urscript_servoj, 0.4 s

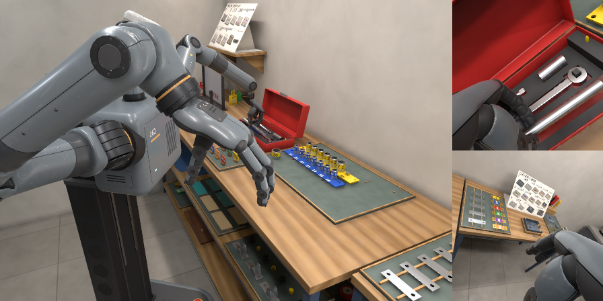R joints 120 124 -87 105 -76 85 -172, 423 -398 1198, 0 0 -100, 100 0 0, 96, tips 17 -13 122, 29 106 123, 6 107 125, -18 107 121. L joints 29 128 -76 93 134 -34 -2, 276 718 872, -22 -19 -96, -77 -57 29, 10, tips 16 -35 123, 25 -61 125, 6 -62 124, -14 -43 56. Torso joints 577. Base. Camera 530 -813 1453, -23 88 -42, 97 24 -2
servoj([2.1011, 2.1590, -1.5212, 1.8372, -1.3197, 1.4920, -2.9975]) # right
rq_move(0) # right
set_thumb([0.017, -0.013, 0.122]) # right
set_index([0.029, 0.106, 0.123]) # right
set_middle([0.006, 0.107, 0.125]) # right
set_ring([-0.018, 0.107, 0.121]) # right
servoj([0.4995, 2.2356, -1.3341, 1.6281, 2.3359, -0.5983, -0.0263]) # left
rq_move(228) # left
set_thumb([0.016, -0.035, 0.123]) # left
set_index([0.025, -0.061, 0.125]) # left
set_middle([0.006, -0.062, 0.124]) # left
set_ring([-0.014, -0.043, 0.056]) # left
set_torso([0.577])
set_base([0.000, 0.000, 0.0000])

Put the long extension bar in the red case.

servoj([2.1010, 2.1614, -1.5216, 1.8375, -1.3191, 1.4916, -2.9994]) # right
servoj([0.4498, 2.1817, -1.3411, 1.6470, 2.2782, -0.5039, 0.0465]) # left
rq_move(255) # left
set_thumb([0.020, -0.060, 0.113]) # left
set_index([0.024, -0.046, 0.118]) # left
set_middle([0.006, -0.051, 0.119]) # left
set_ring([-0.013, -0.043, 0.056]) # left
set_base([0.000, 0.000, 0.0001])
